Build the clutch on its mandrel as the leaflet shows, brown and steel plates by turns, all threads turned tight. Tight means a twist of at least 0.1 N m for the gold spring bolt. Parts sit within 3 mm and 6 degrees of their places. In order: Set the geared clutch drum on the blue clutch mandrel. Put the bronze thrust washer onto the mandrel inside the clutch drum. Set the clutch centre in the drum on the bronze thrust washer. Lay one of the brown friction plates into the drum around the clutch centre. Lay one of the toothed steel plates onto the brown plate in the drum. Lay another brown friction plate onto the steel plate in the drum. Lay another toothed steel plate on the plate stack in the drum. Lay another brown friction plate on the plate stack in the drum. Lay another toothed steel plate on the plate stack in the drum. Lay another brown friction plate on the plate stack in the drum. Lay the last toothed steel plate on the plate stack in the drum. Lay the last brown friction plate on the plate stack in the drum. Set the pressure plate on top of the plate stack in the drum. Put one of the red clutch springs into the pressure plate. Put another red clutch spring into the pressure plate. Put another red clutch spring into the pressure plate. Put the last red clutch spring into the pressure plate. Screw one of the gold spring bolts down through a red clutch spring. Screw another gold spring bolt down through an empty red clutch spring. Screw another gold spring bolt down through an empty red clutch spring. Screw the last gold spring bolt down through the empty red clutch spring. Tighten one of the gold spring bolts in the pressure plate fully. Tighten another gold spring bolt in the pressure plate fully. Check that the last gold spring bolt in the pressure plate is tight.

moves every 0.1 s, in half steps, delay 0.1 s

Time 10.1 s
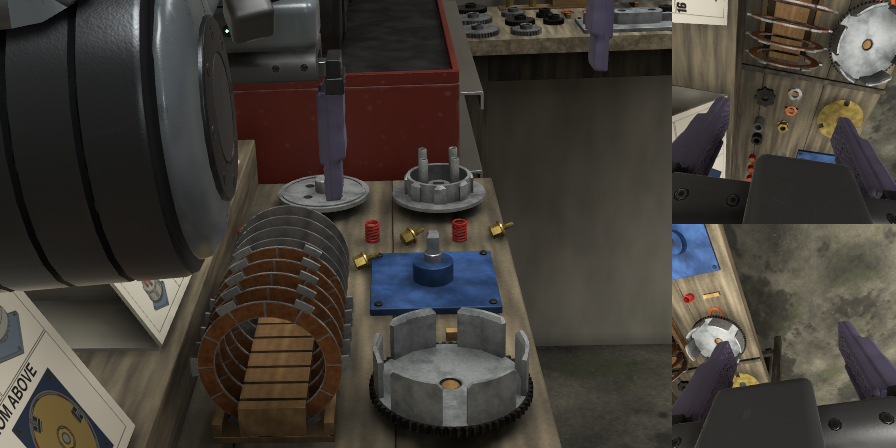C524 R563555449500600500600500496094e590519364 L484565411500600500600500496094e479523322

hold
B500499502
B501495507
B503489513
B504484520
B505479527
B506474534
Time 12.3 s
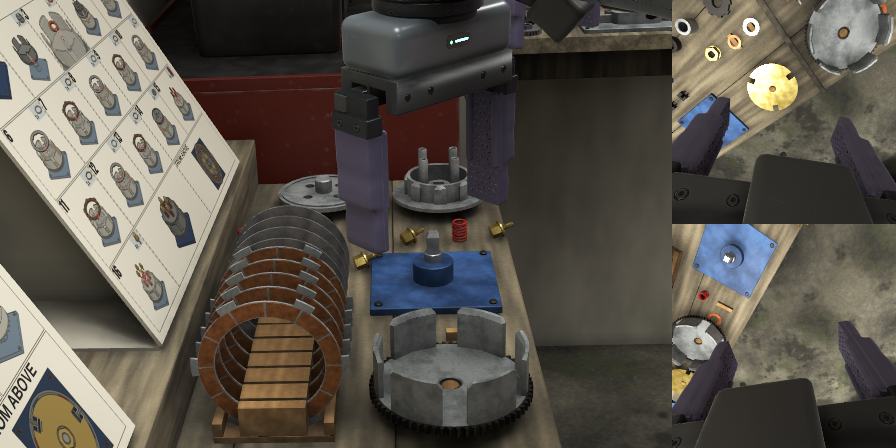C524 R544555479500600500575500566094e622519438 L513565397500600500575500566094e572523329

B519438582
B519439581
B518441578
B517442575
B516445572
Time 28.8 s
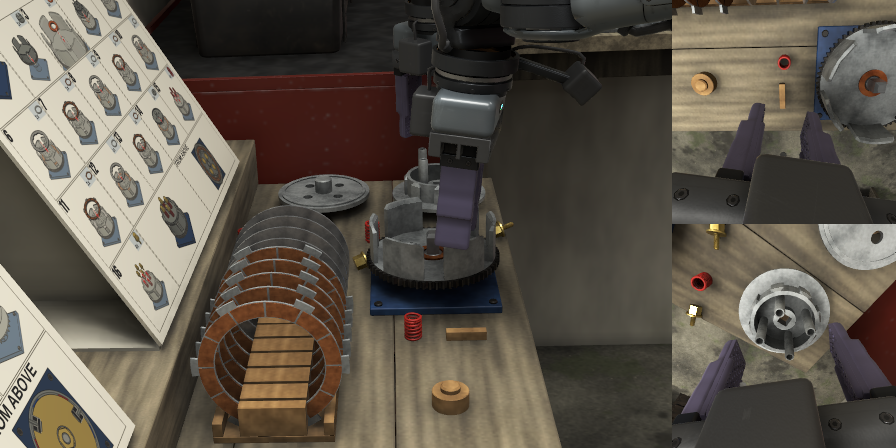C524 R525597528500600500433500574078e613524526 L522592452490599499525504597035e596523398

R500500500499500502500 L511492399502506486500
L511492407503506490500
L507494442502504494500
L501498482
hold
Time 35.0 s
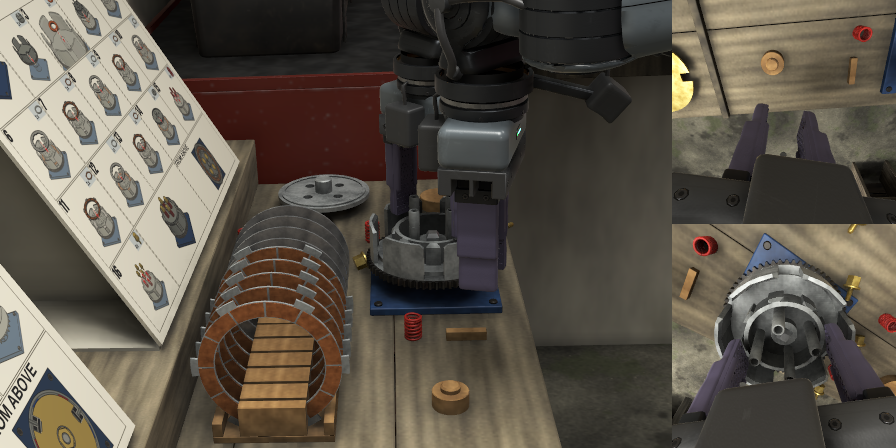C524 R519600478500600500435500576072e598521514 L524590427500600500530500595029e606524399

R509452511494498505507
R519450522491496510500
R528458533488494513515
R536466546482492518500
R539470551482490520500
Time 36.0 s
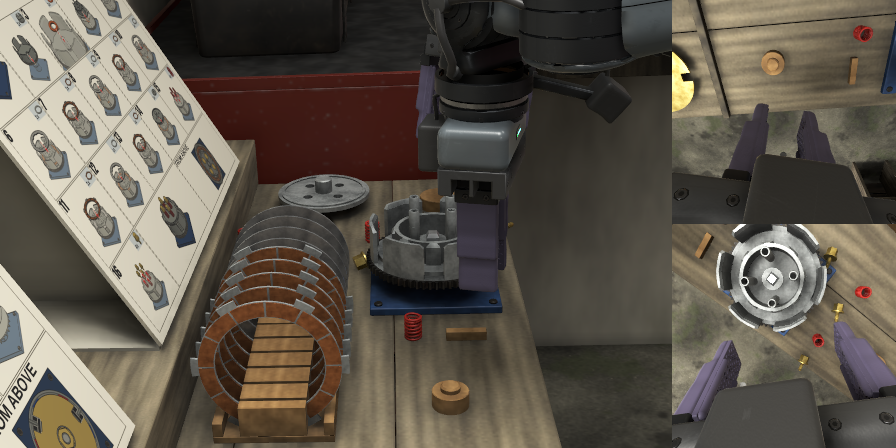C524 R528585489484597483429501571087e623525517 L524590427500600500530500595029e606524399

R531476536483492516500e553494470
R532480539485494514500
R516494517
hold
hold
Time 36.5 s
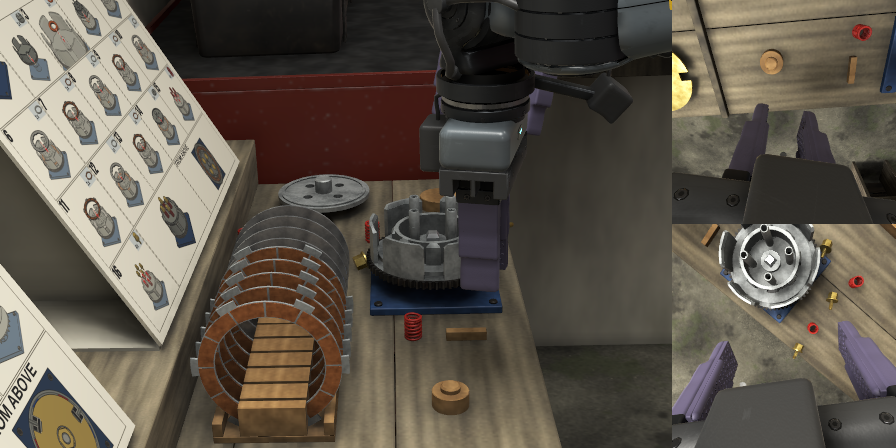C524 R533582495477594475426500568094e632524513 L524590427501600500530500595029e605524399

hold
hold
L474494511502494513497
L450490523505486526500
L440486526506484531500
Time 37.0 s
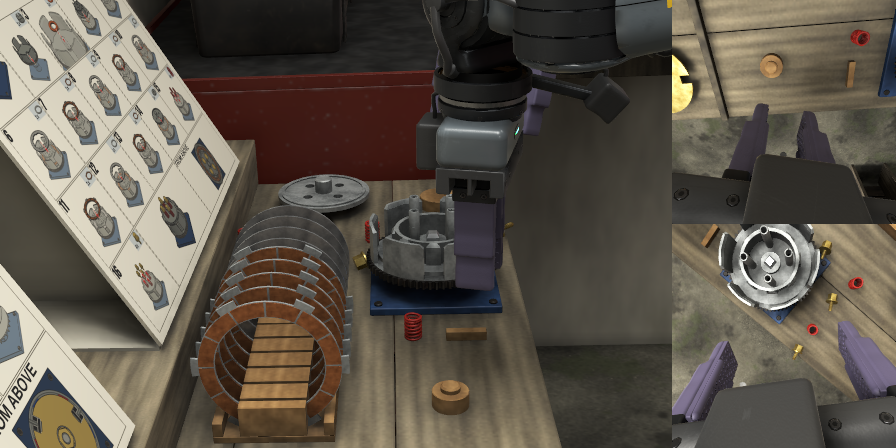C524 R533582495477594475426500568094e632524513 L522589428497600501528500596029e605524397

L442486527506486531500
L442486527506486531497
L440486526507486531497
L442484527508486529497
L445486525506486529497
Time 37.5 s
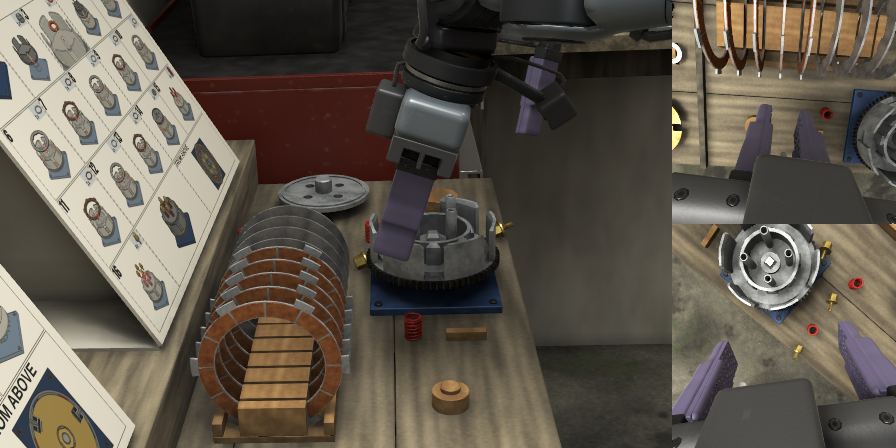C524 R533582495477594475426500568094e632524513 L505586435468595503514502599023e596521383

L448498520503488524497
L457508512503492518497
L476508505502496509497
L493504502501498502497
hold
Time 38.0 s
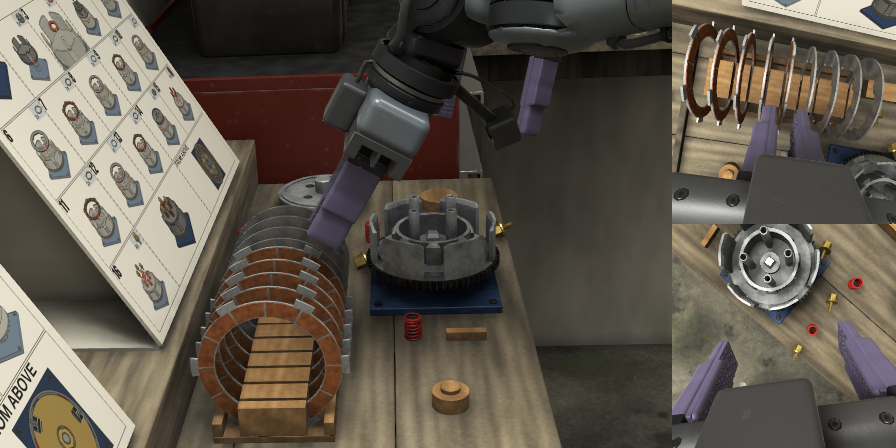C524 R533582495477594475426500568094e632524513 L493585440450587502504500600016e587518380

hold
L494512498
L486524498
L483528501
L485526502
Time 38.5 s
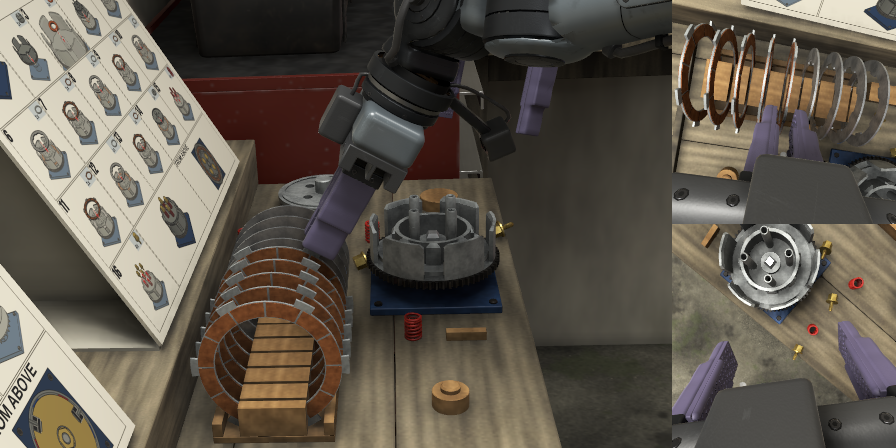C524 R533582495477594475426500568094e632524513 L492588440450587502504500600014e586518382

L491516502
hold
hold
L500498500500502500486
hold
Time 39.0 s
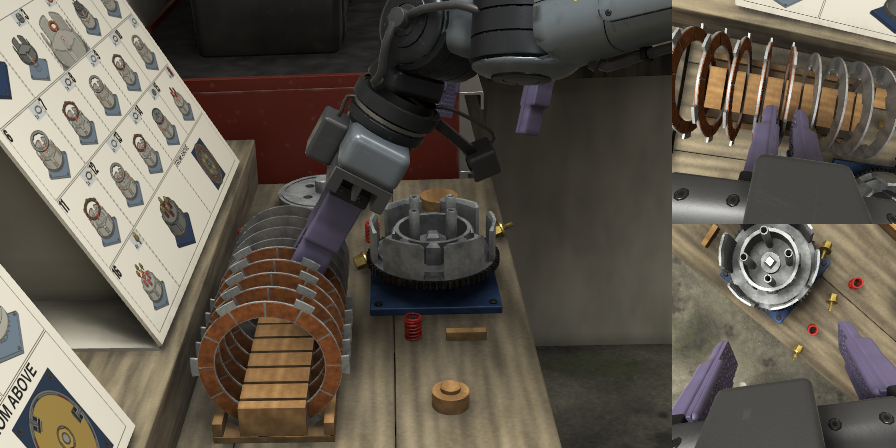C524 R533582495477594475426500568094e632524513 L490592440450587502504500600014e584518384

hold
hold
hold
hold
L502494501
L508462500
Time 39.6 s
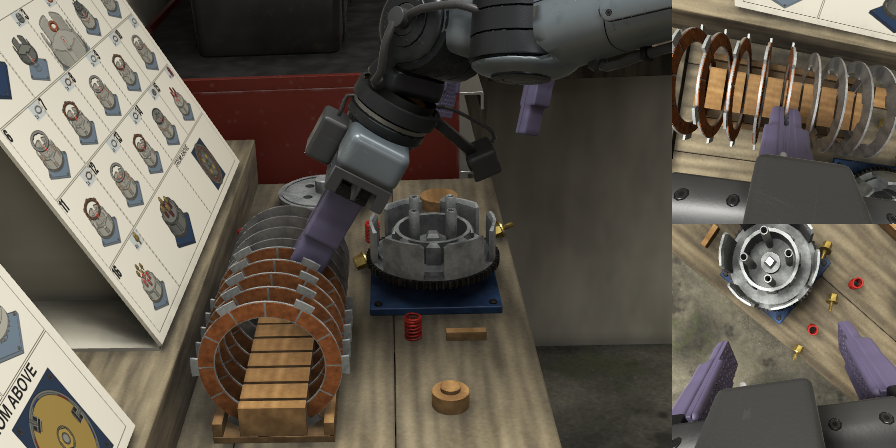C524 R533582495477594475426500568094e632524513 L490591440450587503505500600002e584518384

L519428499
L538420497
L557426496502498501500
L569440499506496502500
L568454503510496501500e543500461
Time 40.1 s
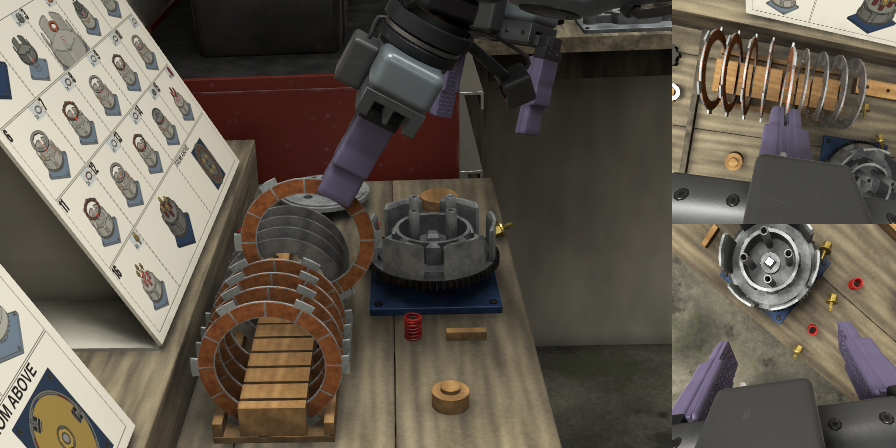C524 R533582495477594475426500568094e631524513 L498575440450587503504499600002e592518377

L555474510516494503500e544502471
L541490516524490503500e550506487
L533504522530486503500
L527508522534486504500
L524510524536486506500
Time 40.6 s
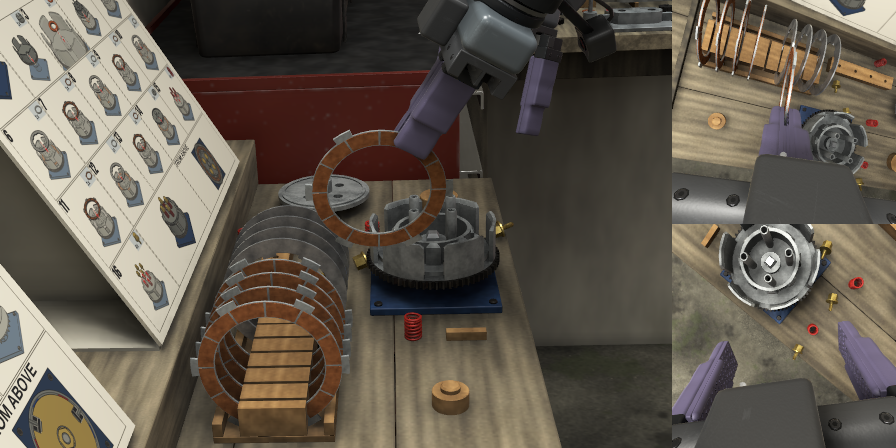C524 R533582495477594475426500568094e631524513 L512568443447584515496481598002e605519371

L524510524534486506500
L522508523534486506500
L522508525536486504500
L524510526536486504500
L521512527534486506500
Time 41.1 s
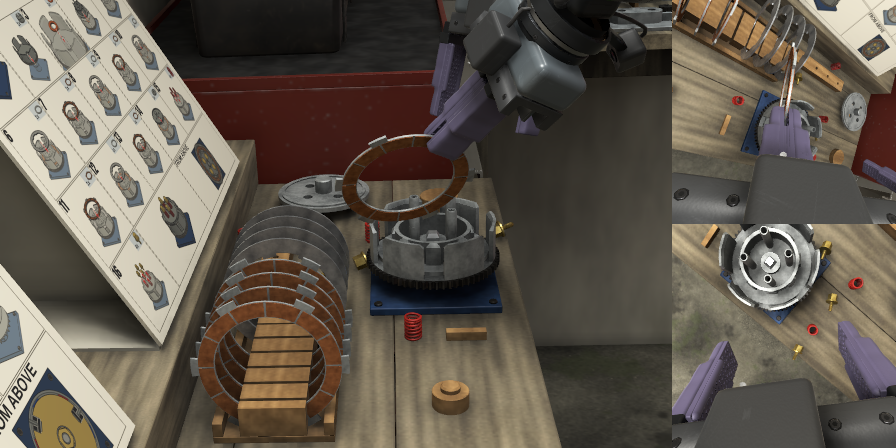C524 R533582495477594475426500568094e631524513 L518571450440573534485449585002e620521372

L519516528534486506500
L518518532534486504500
L516522536534486504500
L513524539536486506500
L513526541536486506500
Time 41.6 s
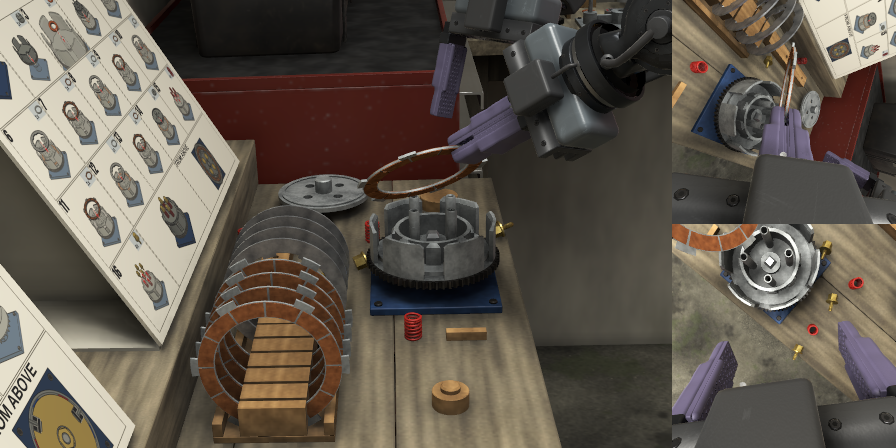C524 R533582495477594475426500568094e631524513 L524576458432556546478423560002e630521379

L513528539534488504500
L511528539534488504500
L510528536534486504500
L509536528530486505500
L506542516526490504500
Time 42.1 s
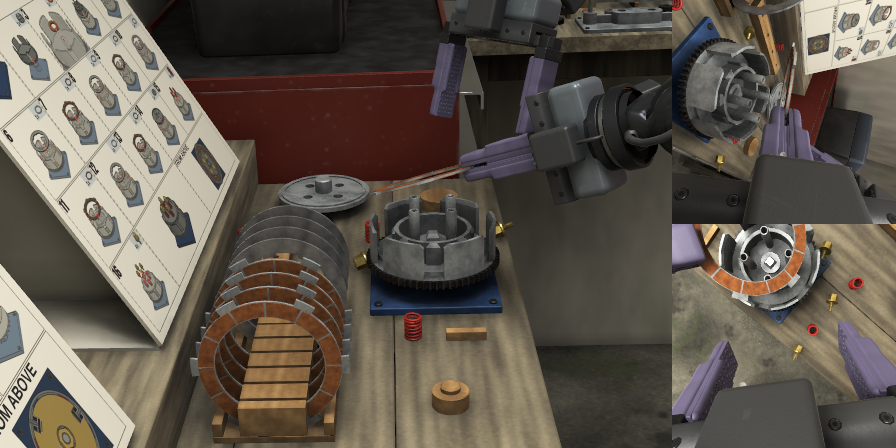C524 R533582495477594475426500568094e632524513 L527583469423536553476407528002e633523391

L502528507516494503500
hold
hold
hold
L500510500500502500500
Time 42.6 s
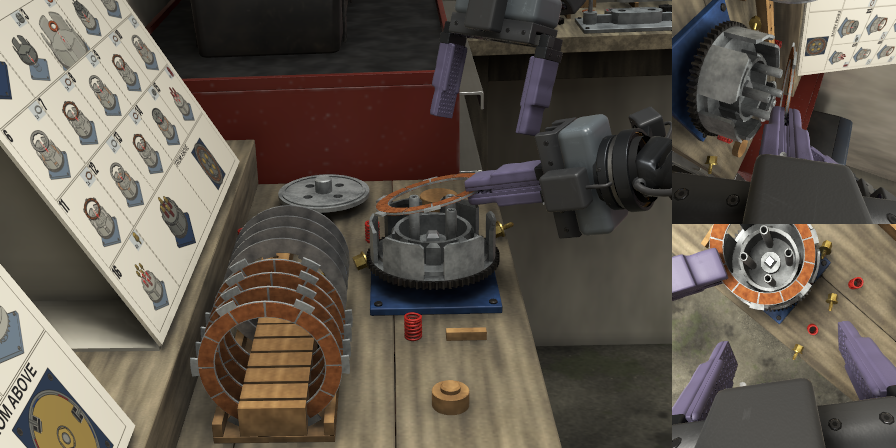C524 R533582495477594475426500568094e632524513 L528589472419527552477404515002e632523397

L500518500
L498520499
L500520500
L500520500
L500518500501500498510
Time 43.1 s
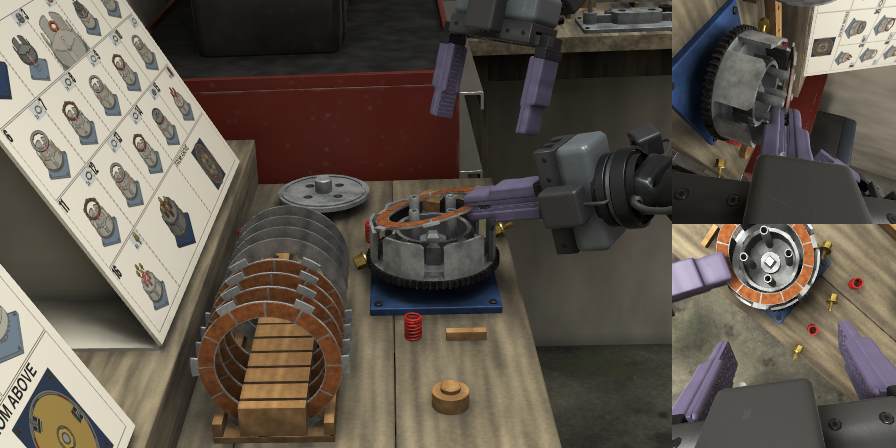C524 R533582495477594475426500568094e632524513 L528593472420527553477404515002e629524398

L500510500501500498506
hold
hold
hold
hold
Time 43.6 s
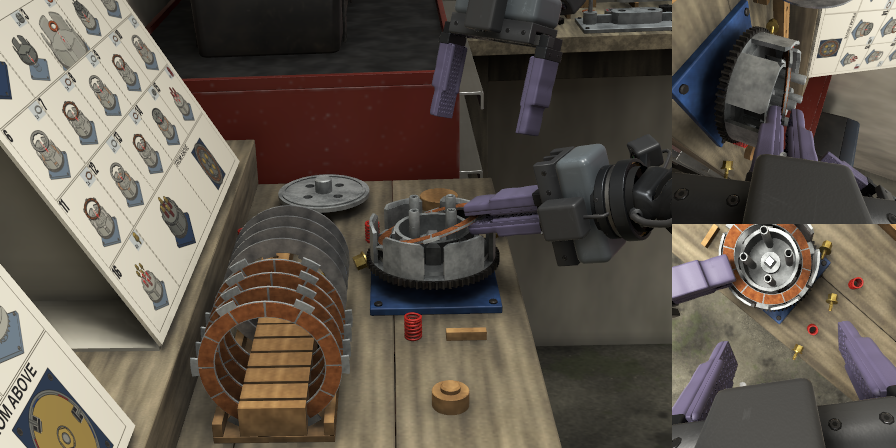C524 R533582495477594475426500568094e632524513 L528596472420528553476404515009e628524399

L503500497
L516496488
L529490479e526494470
L523492484e518496476
Le506498493
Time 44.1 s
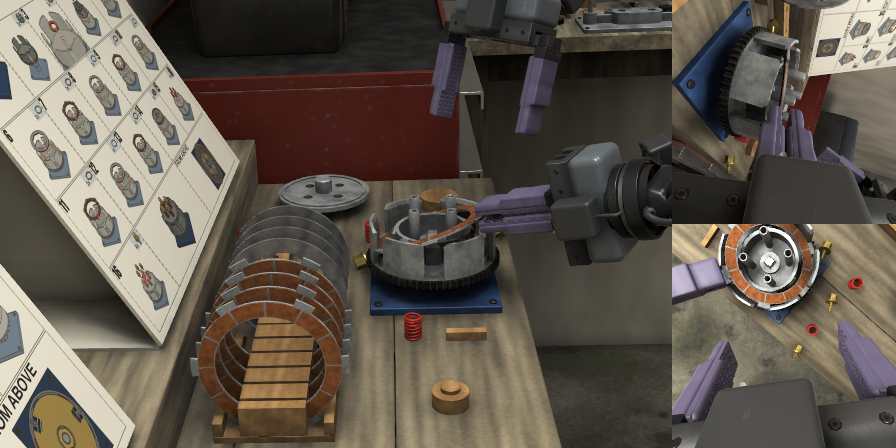C524 R533582495477594475426500568094e631524513 L531595469420528553476404515006e631523396

hold
hold
hold
L500500500
L500500500479508515500
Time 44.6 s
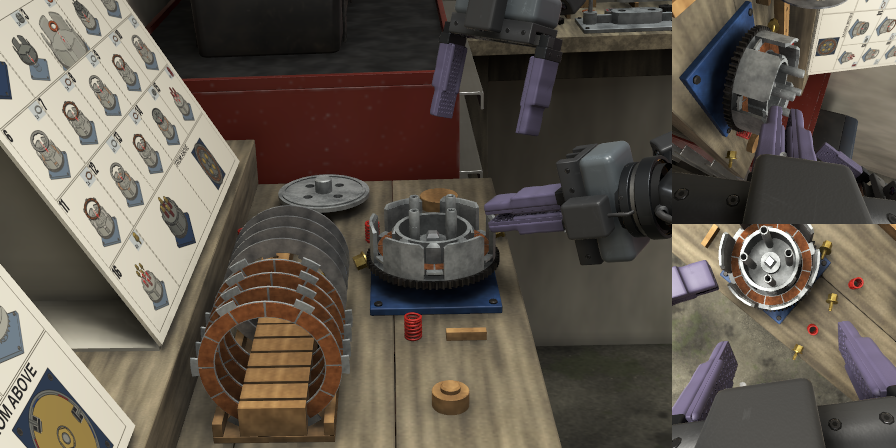C524 R533582495477594475426500568094e632524513 L532594469420528553476404515006e632523395

L500500500443520537500
L488492499433524537503
L468476497450516514500
L456470495464510496500
L459478496468508488500
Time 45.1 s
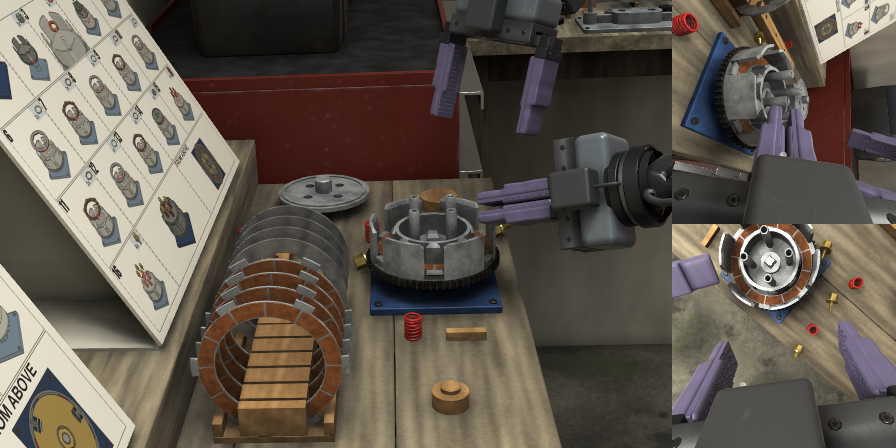C524 R533582495477594475426500568094e632524513 L529592468421533552500416554006e628523389

L464488496468508488500
L465494498468508488500
L465494498467508490500
L466494496467506490500
L466496496468506488503
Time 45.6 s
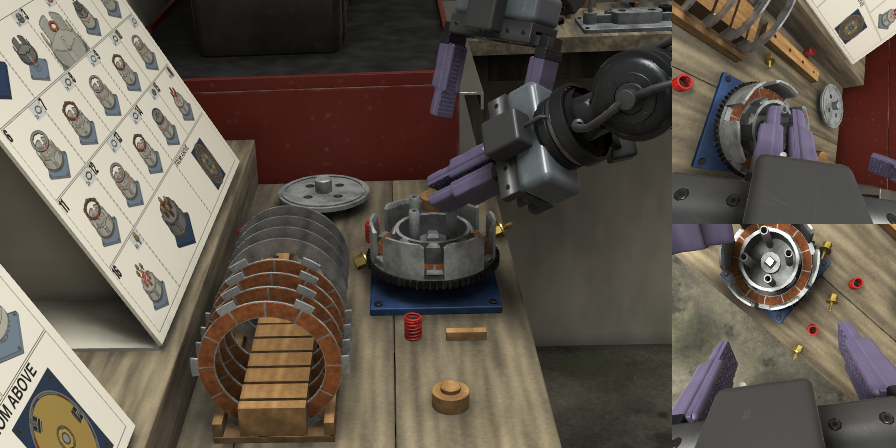C524 R533582495477594475426500568094e632524513 L518588467430556544498437578008e619524387

L466494496468508488500e449500510
L466492496468508488504e447500509
L466494494467506490500e447498516
L468494495467506490505
L468494495468508488500
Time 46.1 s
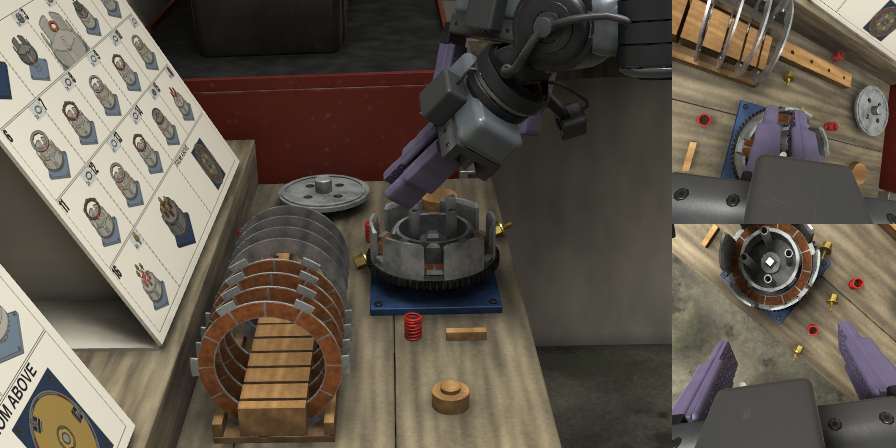C524 R533582495477594475426500568094e632524513 L510587466438573530498461592012e606524391

L464492494468508488500
L462490495468508488500
L458494494471506492500
L457504496477504493500
L470508497485502494500
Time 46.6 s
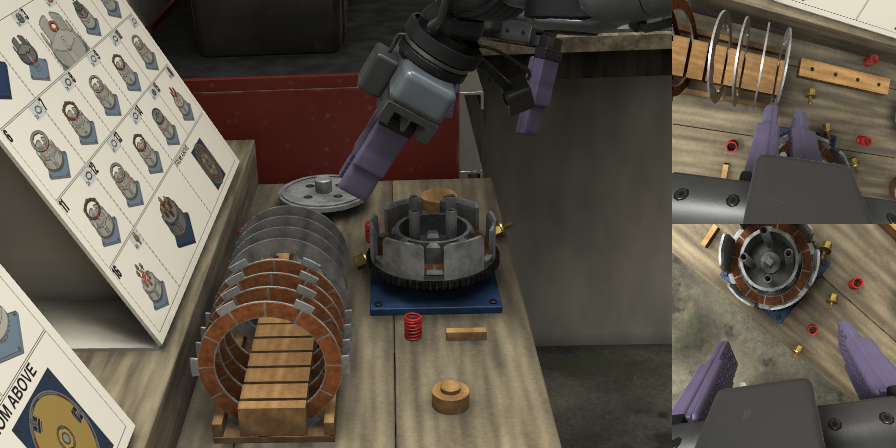C524 R533582495477594475426500568094e632524513 L500585465448585509503491600013e589521398

L485504500
hold
hold
hold
L494514500499500502500
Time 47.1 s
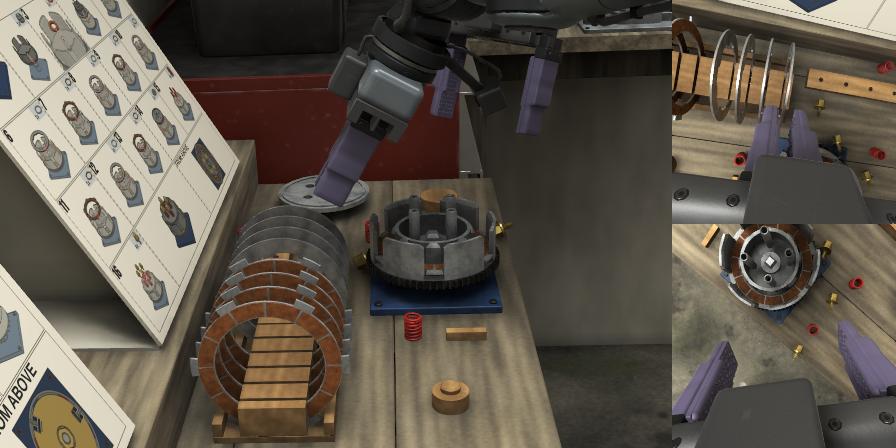C524 R533582495477594475426500568094e632524513 L494586464451587502504500600013e585519401

L487526500
L483528501
L485526502
L491516502
hold
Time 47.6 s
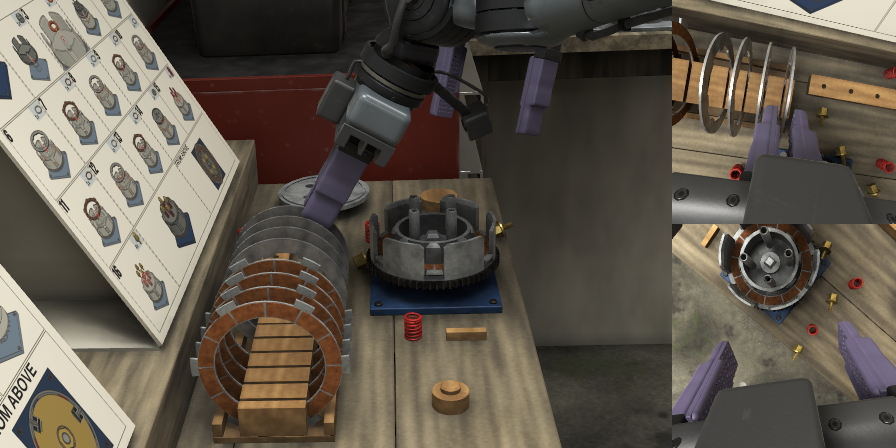C524 R533582495477594475426500568094e632524513 L491592464450587502504500600013e582518405

hold
L500500500500500500487
hold
hold
hold
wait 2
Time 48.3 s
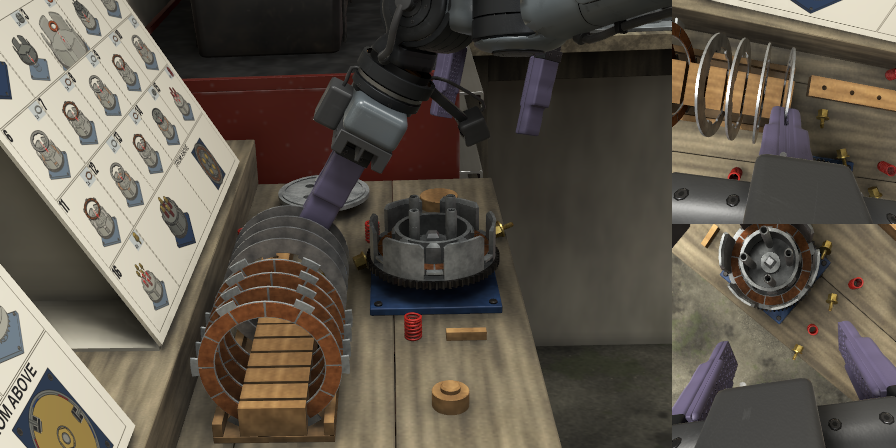C524 R533582495477594475426500568094e632524513 L491592464450586502504500600002e582518405

L500494500
L506462500
L517430499
L534422498
L551430496502500501500
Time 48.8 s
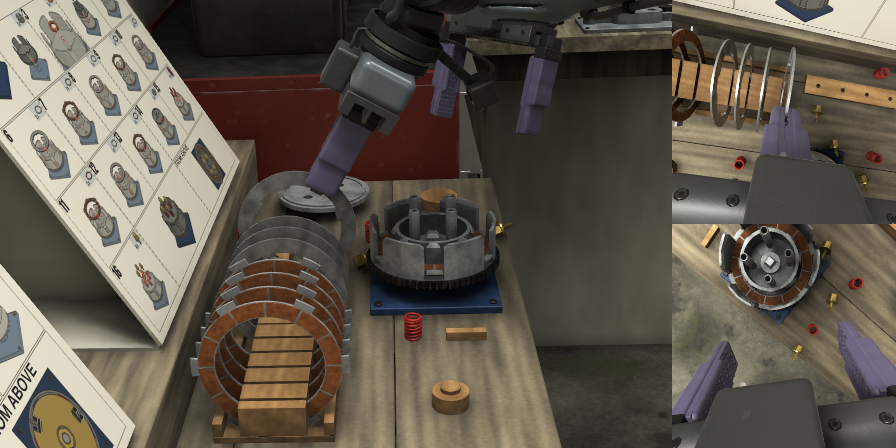C524 R533582495477594475426500568094e631524513 L493582464450586502504500600001e584519402

L565442498504498501500
L567452499508496500500
L556468500514494502500
L544484500520490504500e535506466
L534498506526486505500
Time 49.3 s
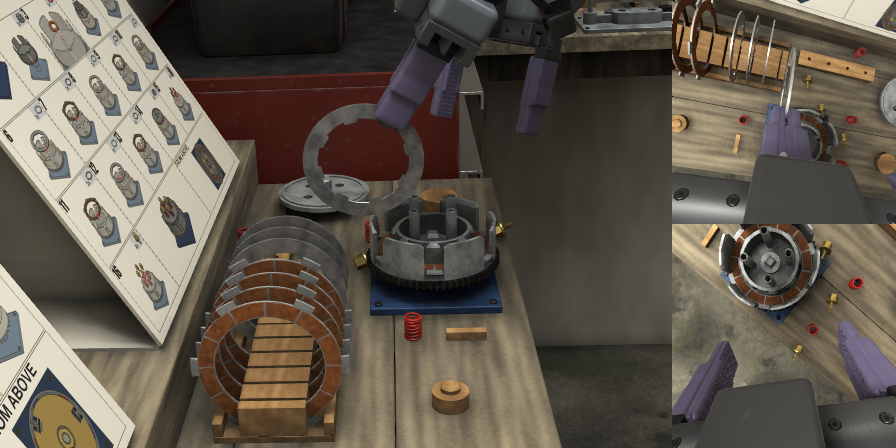C524 R533582495477594475426500568094e631524513 L509569464448585508501491600001e591521389

L526508505529484507500
L523510507531484507500
L520508504531486507500
L520506504534486506500
L522508504534484506500
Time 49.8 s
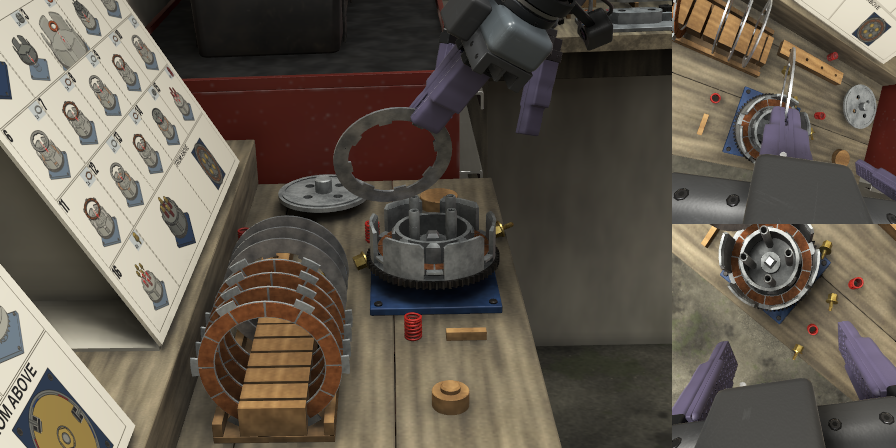C524 R533582495477594475426500568094e631524513 L516570465441577524488463592001e607523386

L522508504531484507500
L521508506531484507500
L519510506531484507500
L519514508531486507500
L516516509532486505500
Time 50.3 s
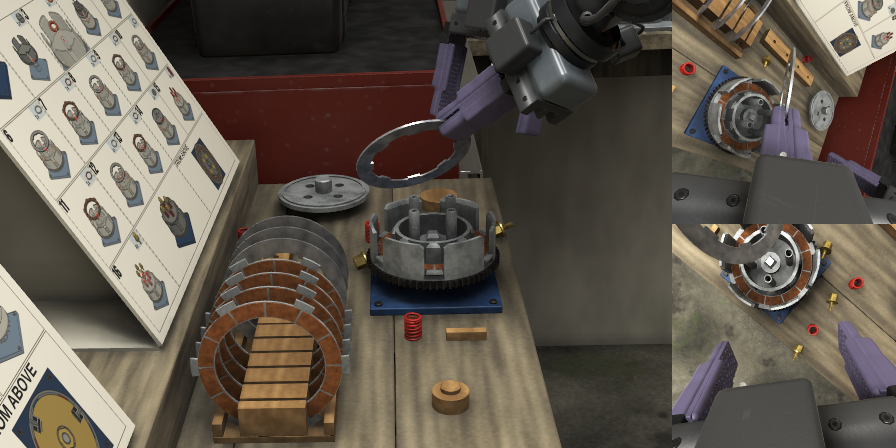C524 R533582495477594475426500568094e631524513 L522573467432564536478436574001e623523385

L514518510532486505500
L511522512531484507500
L511524514531484507500
L510524515531484507500
L509524513531484507500
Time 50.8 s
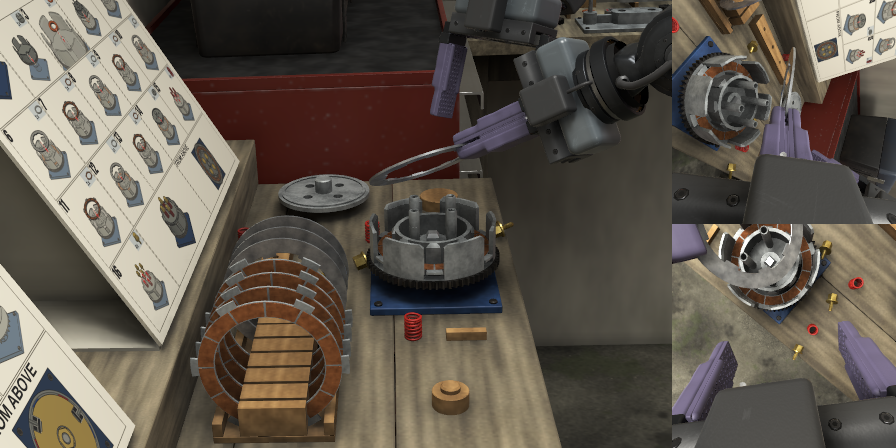C524 R533582495477594475426500568094e631524513 L525579470423547543474416547001e631523389

L509524511532486505500
L511526512532486505500
L508534509529486507500
L505540506526488505500
L501526502513492504500
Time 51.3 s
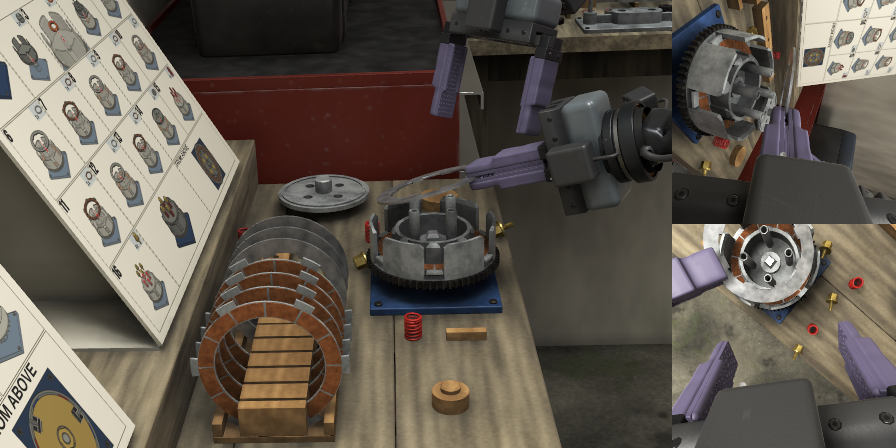C524 R533582495477594475426500568094e632524513 L528587473415530543475405517001e633523398

L500508500504498501500
L500500500
hold
L500502500
L500510500
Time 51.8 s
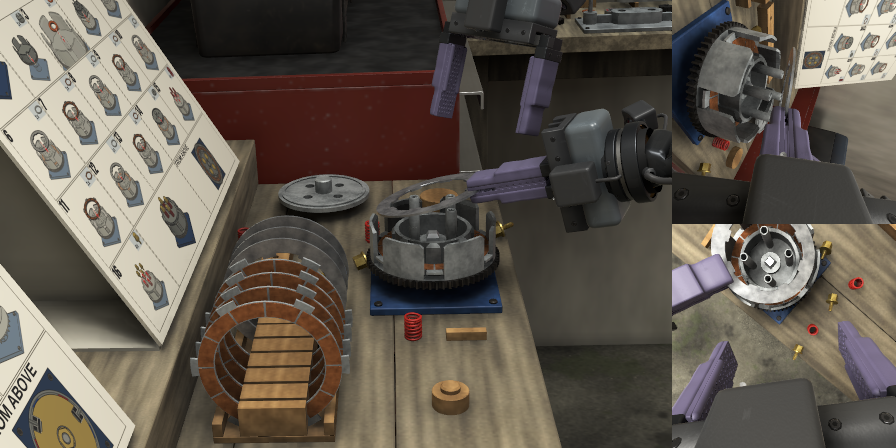C524 R533582495477594475426500568094e632524513 L528589473414528542475404512001e632523402

L500516500500498500500
L499520502
L499520502
L498520499
L501518498500500500510
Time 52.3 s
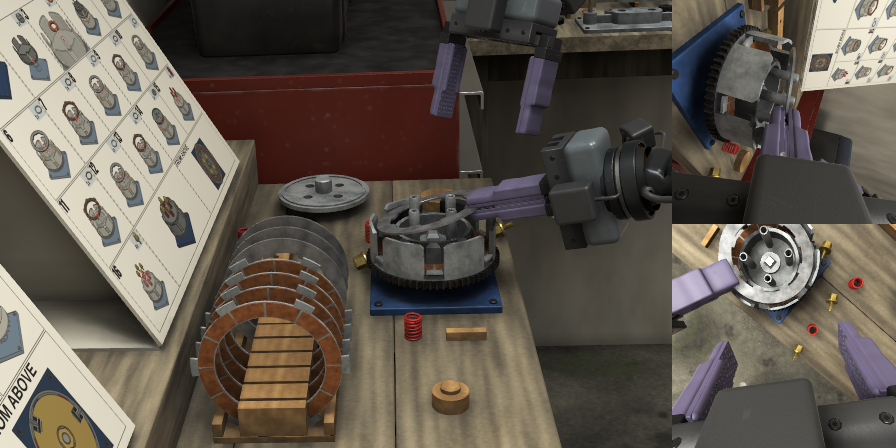C524 R533582495477594475426500568094e632524513 L528594473413528542475404512001e630523404

L500512500500500500507
L500504500
hold
L505500497
L519494491e514500481
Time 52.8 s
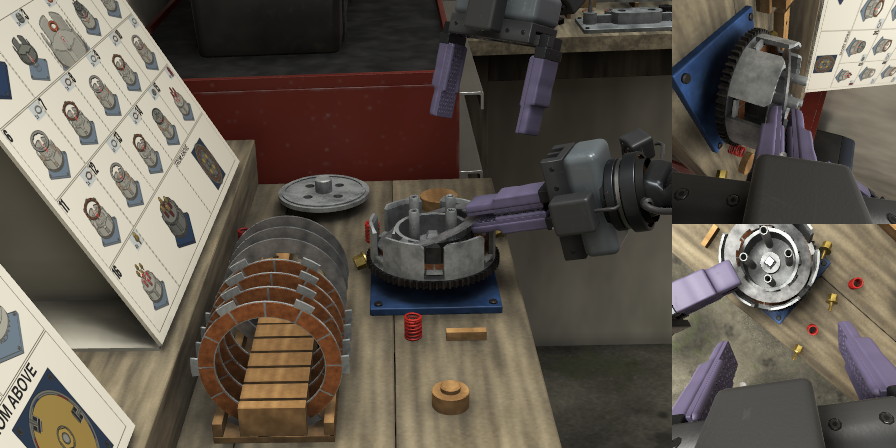C524 R533582495477594475426500568094e632524513 L528596473413528542475404512006e628524405

L532490484
L525494486
hold
L499498502
hold
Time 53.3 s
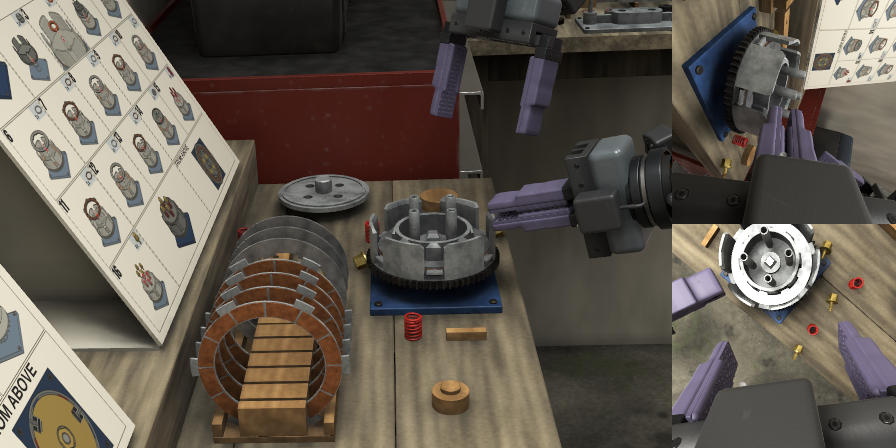C524 R533582495477594475426500568094e632524513 L532595471413528542475404512006e632523401

hold
hold
L498500499461512520500
L497498497425524536500
L478486481433520522500
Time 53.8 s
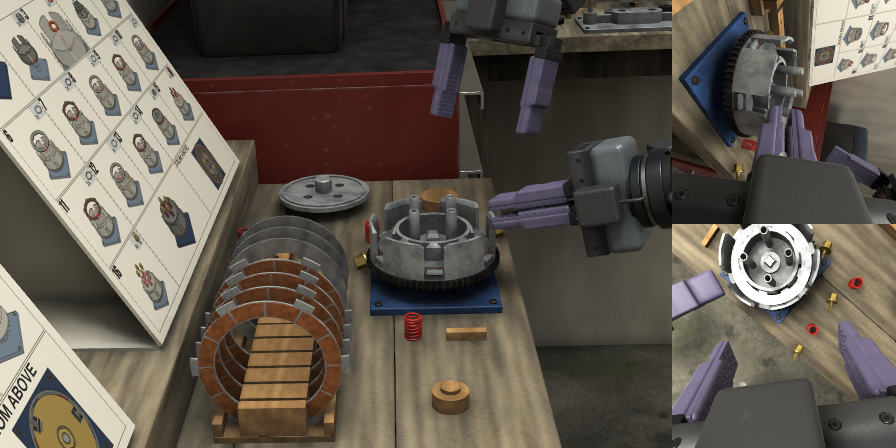C524 R533582495477594475426500568094e632524513 L533595471413528541486407533006e632523400

L462474466456510502503
L459474463465504492500
L462482466467504490500
L465488469467506490500
L466490467468506488500e472500473
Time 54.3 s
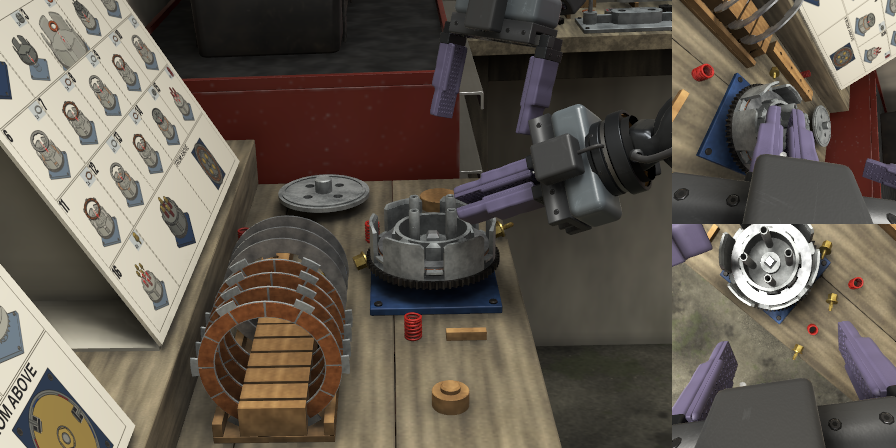C524 R533582495477594475426500568094e632524513 L523590462417544535491428569009e627524390

L467492470470506489500e469500478
L467494470470506489500e469500487
L469496470470506487500e468500488
L467494470470506487503
L467492470470508487500
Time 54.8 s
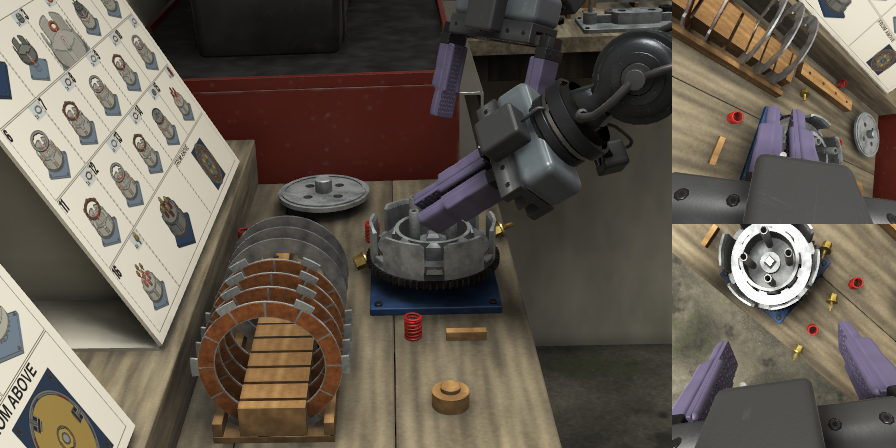C524 R533582495477594475426500568094e632524513 L514588453425562524489453588009e619523384

L467492470473508486504
L468494468473508486500
L468492468473510486500
L467492470475510484500
L464492466475510484500
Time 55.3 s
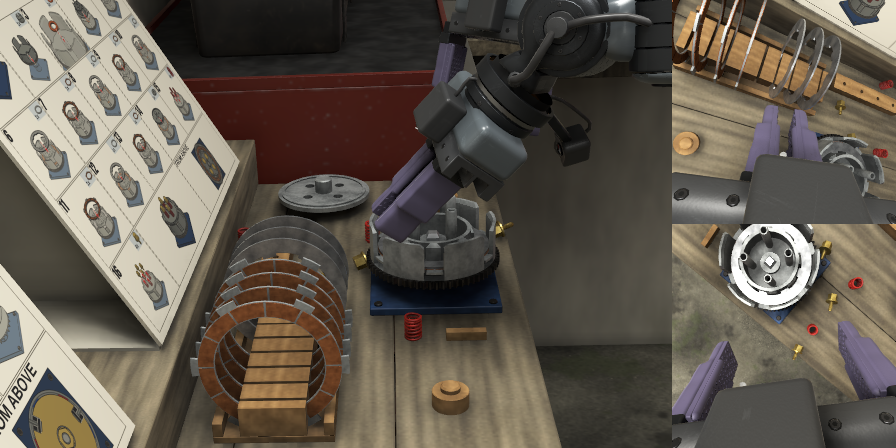C524 R533582495477594475426500568094e632524513 L505586445436576512493479598013e609523382

L463492464475512484500
L463492464478514483500
L462500468484512485500
L464508475491510489500
L477506485495506494500
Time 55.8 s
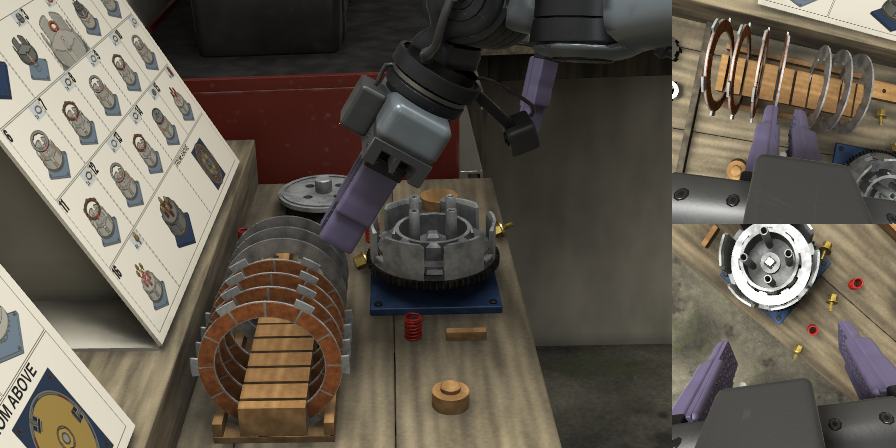C524 R533582495477594475426500568094e632524513 L495585435448586503503499600013e597521383

hold
hold
hold
L492514500
L485526500
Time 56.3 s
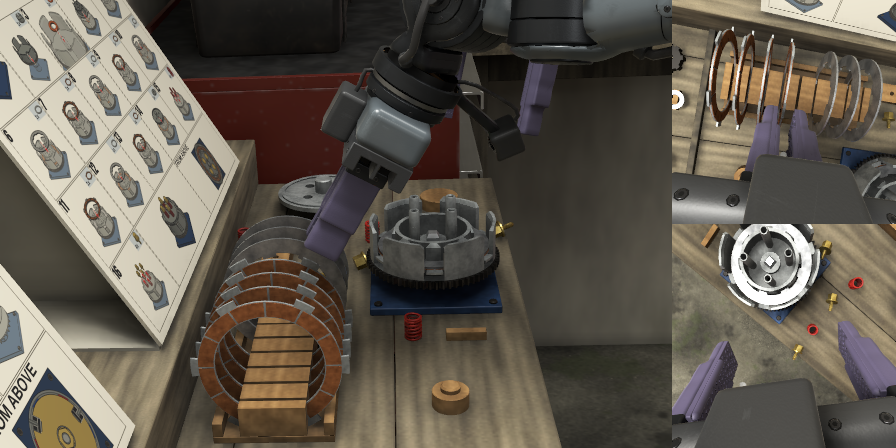C524 R533582495477594475426500568094e632524513 L493585434450586503505500600013e595521384

L483530501
L485526502
L491516502
hold
hold
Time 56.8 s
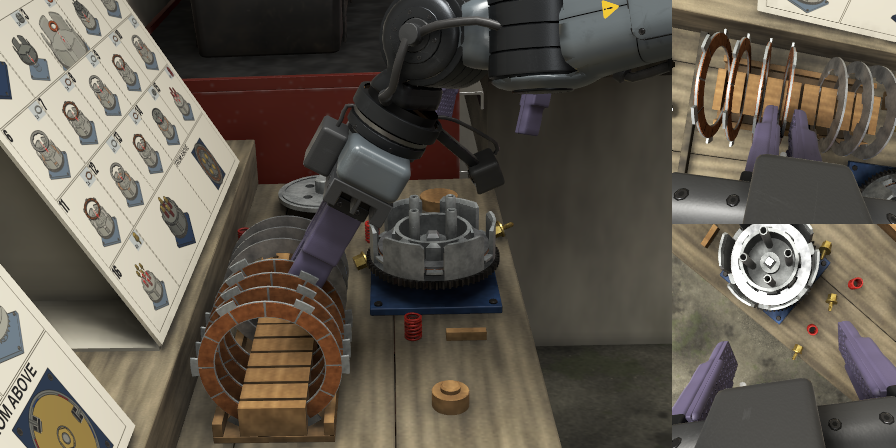C524 R533582495477594475426500568094e632524513 L489592434450586502505500600013e592521387

L500498500498500499487
hold
L500500500500500500500
hold
hold
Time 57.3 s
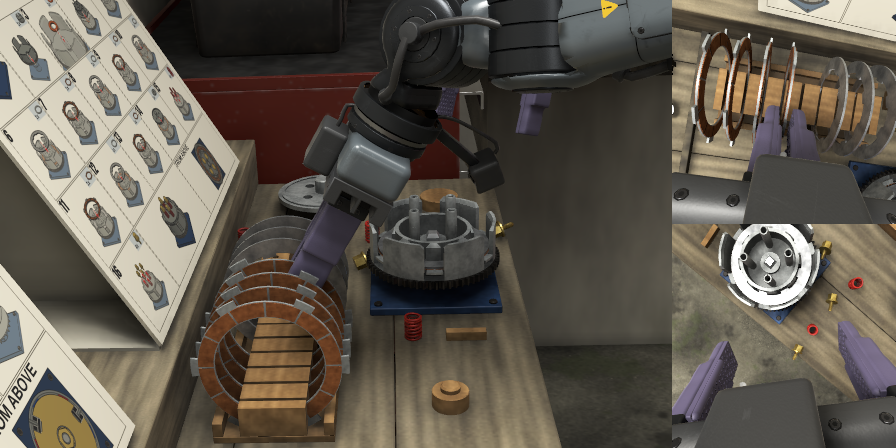C524 R533582495477594475426500568094e632524513 L489592434450587502504500600004e591521387

hold
L500494500
L506460500
L519426499
L538420497
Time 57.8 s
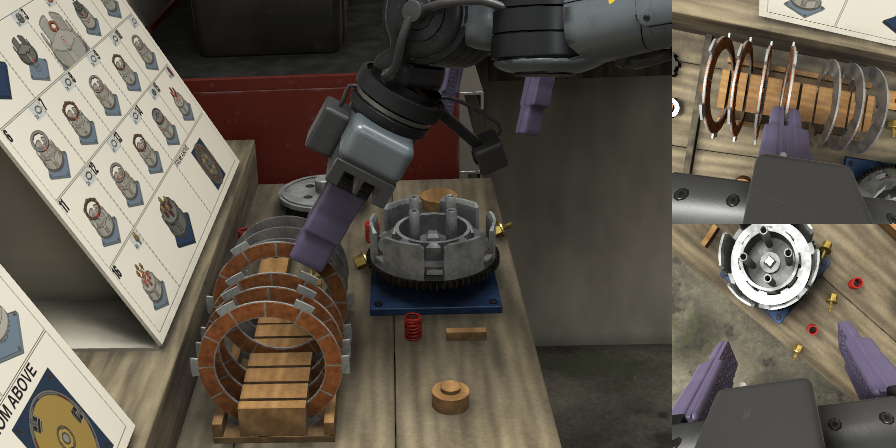C524 R533582495477594475426500568094e632524513 L490586434450586502505500600002e592521386

L557428498502498501500
L566440501506496500500e551500461
L567454505510496501500
L557474513518494503500
L544490521526490504500
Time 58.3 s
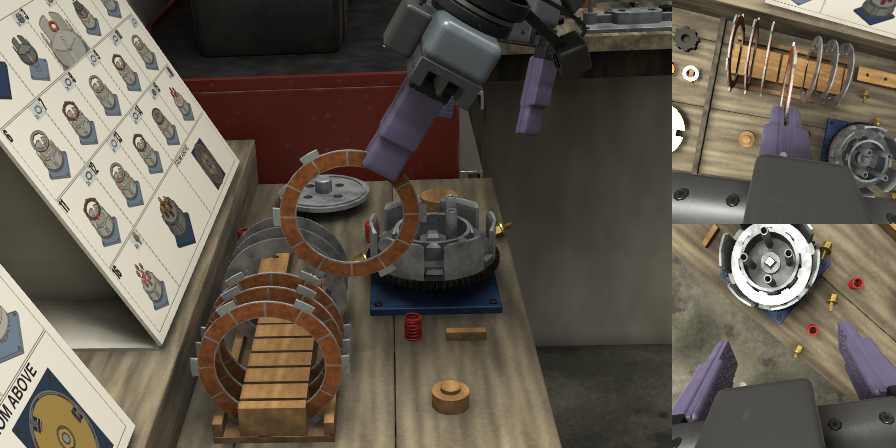C524 R533582495477594475426500568094e631524513 L506569435449586506502494600002e605521377

L532502526530488503500
L525508528532486503500
L525510528534486504500
L525508528536486506500
L523508530536486506500
